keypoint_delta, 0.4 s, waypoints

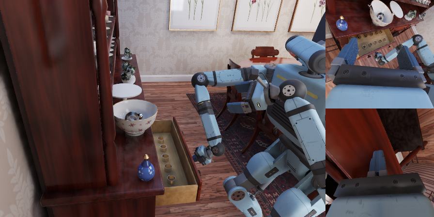R 207 870 1057, -72 65 26, 61 76 -21, 0. L 269 322 730, -74 39 55, 43 -36 83, 94. Camera 931, 2 46 89, 100 -4 0

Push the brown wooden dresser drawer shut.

R416499486498500499498500499 L499500500
